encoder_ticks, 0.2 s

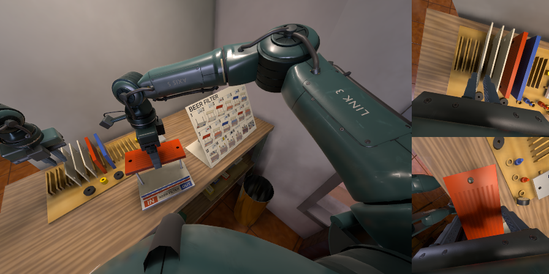R joints 110 -1 -108 81 -66 76 -26, 429 79 171, -2 1 -100, 98 21 -2, 87. L joints 92 67 -94 95 -103 80 61, 508 414 130, 22 14 -96, 52 -85 -1, 16. Torso joints 419. Base. Camera 111 -18 503, 73 -16 -67, -21 -98 0
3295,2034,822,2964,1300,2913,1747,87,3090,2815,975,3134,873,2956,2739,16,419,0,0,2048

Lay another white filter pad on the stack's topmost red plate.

3289,2034,814,2983,1280,2901,1730,80,3090,2815,975,3135,873,2956,2740,16,419,0,0,2048
